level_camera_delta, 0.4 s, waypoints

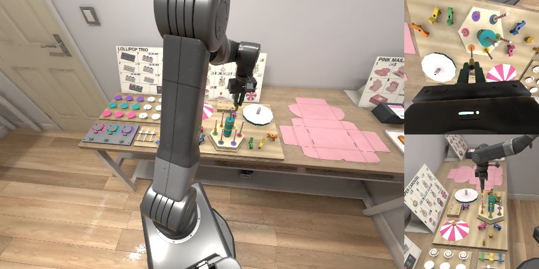R 169 474 586, 0 100 1, -99 0 -13, 13. Camera 685, 0 77 64, 100 0 0

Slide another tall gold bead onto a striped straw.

R500509498500500500497
